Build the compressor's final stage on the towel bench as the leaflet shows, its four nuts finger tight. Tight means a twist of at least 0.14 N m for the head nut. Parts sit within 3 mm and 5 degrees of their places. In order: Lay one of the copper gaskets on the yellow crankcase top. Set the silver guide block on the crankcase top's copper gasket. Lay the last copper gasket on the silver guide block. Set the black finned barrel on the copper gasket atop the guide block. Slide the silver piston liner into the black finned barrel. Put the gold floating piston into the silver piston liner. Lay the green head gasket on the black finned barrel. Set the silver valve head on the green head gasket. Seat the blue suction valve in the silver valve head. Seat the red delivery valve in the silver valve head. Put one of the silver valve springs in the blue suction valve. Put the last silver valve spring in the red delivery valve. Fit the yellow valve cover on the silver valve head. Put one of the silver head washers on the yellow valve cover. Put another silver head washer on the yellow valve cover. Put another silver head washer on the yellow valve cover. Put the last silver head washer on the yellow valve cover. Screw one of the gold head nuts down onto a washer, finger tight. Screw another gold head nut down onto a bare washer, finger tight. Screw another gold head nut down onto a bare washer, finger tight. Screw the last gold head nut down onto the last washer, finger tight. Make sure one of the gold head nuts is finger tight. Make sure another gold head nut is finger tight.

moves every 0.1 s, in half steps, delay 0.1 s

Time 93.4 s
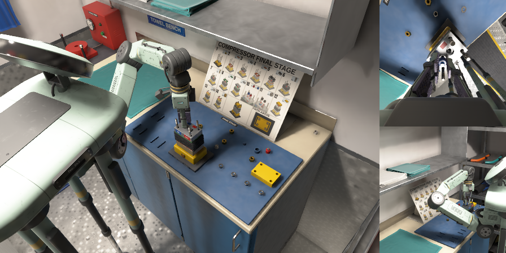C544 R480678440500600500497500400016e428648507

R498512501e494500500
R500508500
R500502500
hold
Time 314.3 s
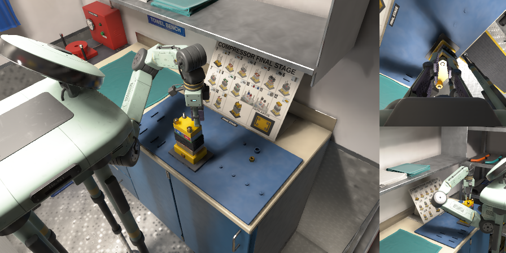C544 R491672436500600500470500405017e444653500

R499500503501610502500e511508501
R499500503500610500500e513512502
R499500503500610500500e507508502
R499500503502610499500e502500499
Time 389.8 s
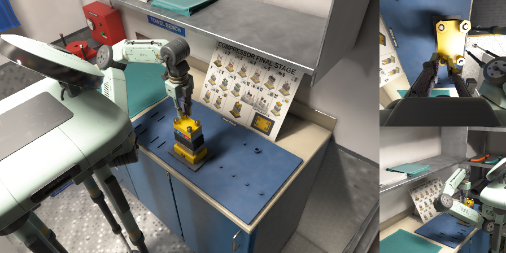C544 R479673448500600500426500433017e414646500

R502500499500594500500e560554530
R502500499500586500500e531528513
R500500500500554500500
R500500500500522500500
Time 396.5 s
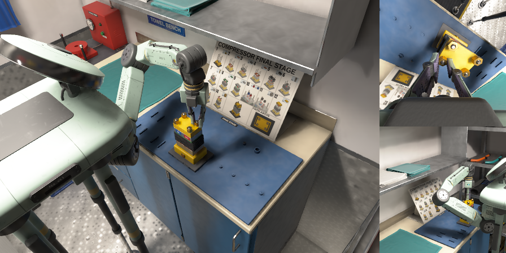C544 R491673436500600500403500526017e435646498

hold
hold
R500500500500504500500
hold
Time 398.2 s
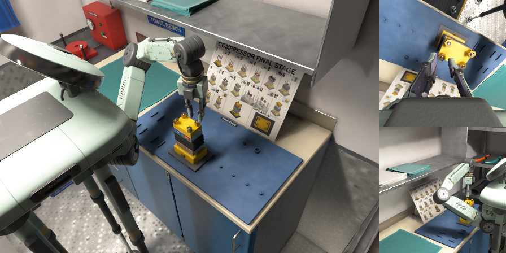C544 R490665435500600500407500538026e438644497

R493500492500526500500e516512503
R491500492500526500500
R491500490500524500500
R493500490500524500500
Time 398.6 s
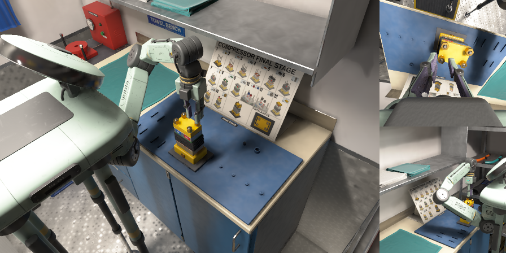C544 R489665433500600500416500555026e442647497

R491500490500524500500e513506500
R491500490500524500500e506502498
R491500490500524500500e504500499
R493500492501524502500e506500498
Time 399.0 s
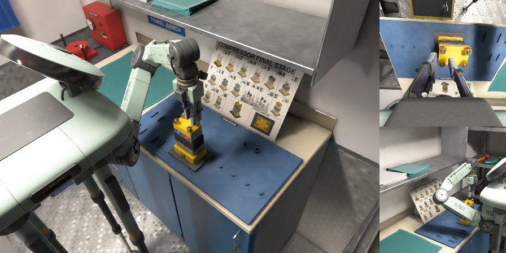C544 R487665431501600500428500569026e444648497

R493500492499524503500e506500498
R493502492498524501500e506504500
R493510492500520500500e508510504
R494522494500516500500e508516506
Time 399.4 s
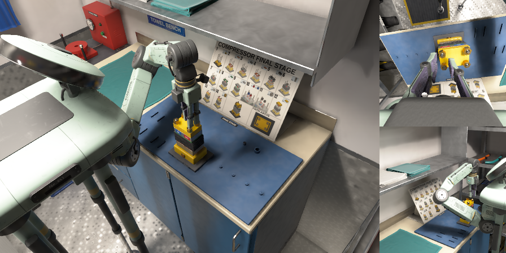C544 R485665429500600500442500581026e445649497

R497536497
R500542500500502500500
R500528500
hold
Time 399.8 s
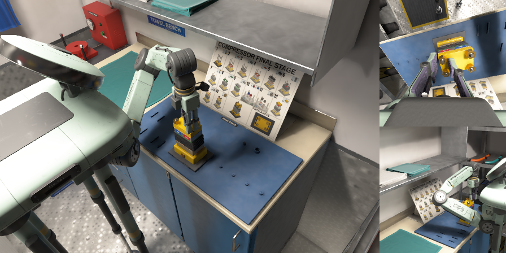C544 R484673429500600500446500584026e446653499

hold
R500498500500500500483
hold
R500500500
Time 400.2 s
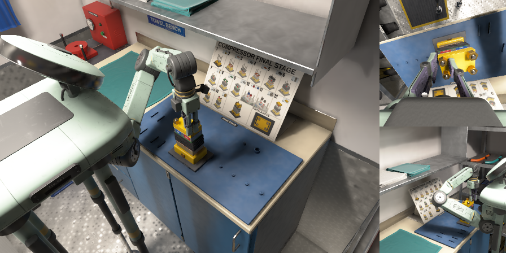C544 R484673429500600500446500584021e446653499

hold
hold
hold
hold
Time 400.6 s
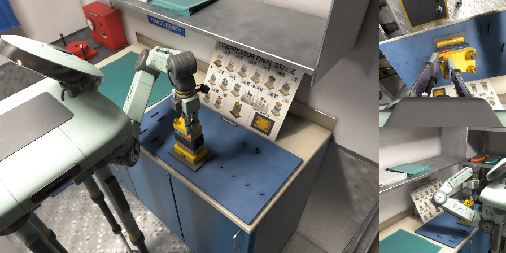C544 R484673429500600500446500584017e446653499

R500500500500504500500
R500500500500508500500
R500500500500510500500
R500500500500510500500
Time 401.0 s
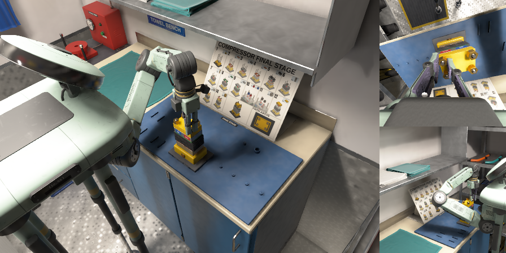C544 R484673429500600500450500586017e447654499

R500500500500510500500
R500500500500512500500
hold
hold
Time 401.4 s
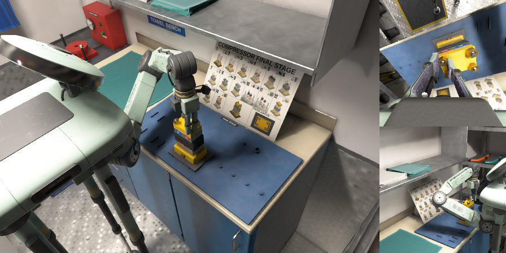C544 R485673429500600500455500589017e449655499

hold
R500500500500502500514
R500500500500502500508
hold
hold
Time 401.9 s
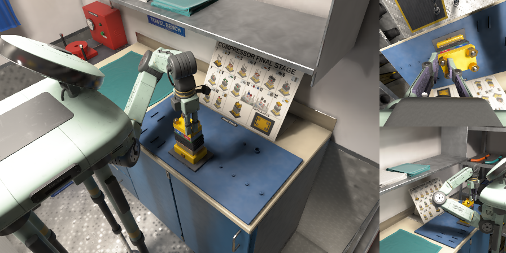C544 R485673429500600500456500590026e449655499

hold
hold
R500478500e492482494
R497458499e484464488
R490452487e486458483
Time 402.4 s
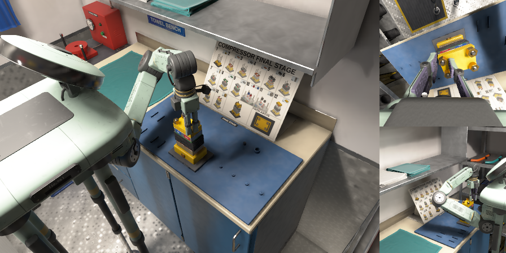C544 R485670429500600500456500590026e448651498

R480458475500500500522e492460480
R466464458e494458475
R455464443500500500540e495452470
R452466440500500500539e496452468
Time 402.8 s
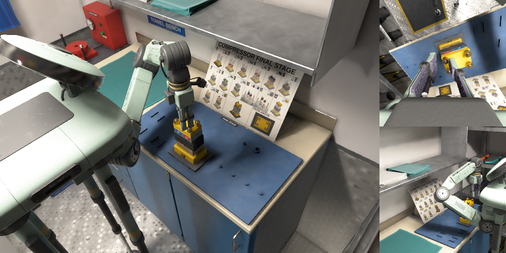C544 R479661421500600500456500590034e446642492

R452470442e503458468
R462476451e521476473
R472482465e535492479
R486492483e526502490
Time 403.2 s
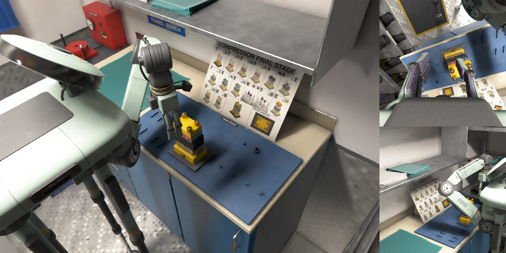C544 R469655410501600501456500590069e450635486

R496498495e510502497
Re503502501
hold
hold
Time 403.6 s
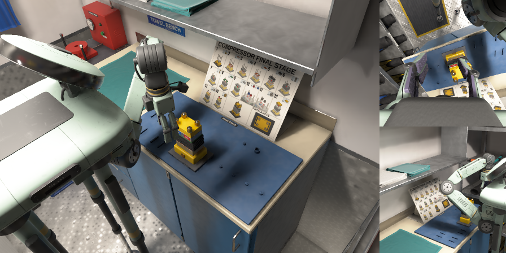C544 R468654408500600500456500590070e451636486

hold
hold
hold
hold
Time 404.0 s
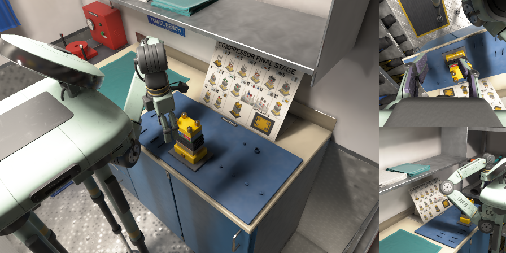C544 R468654408500600500456500590070e451636486

hold
hold
hold
hold
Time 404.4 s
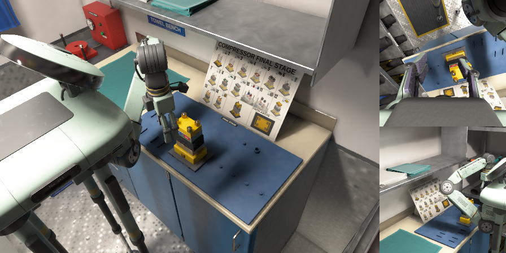C544 R468654408500600500456500590070e451636486

done
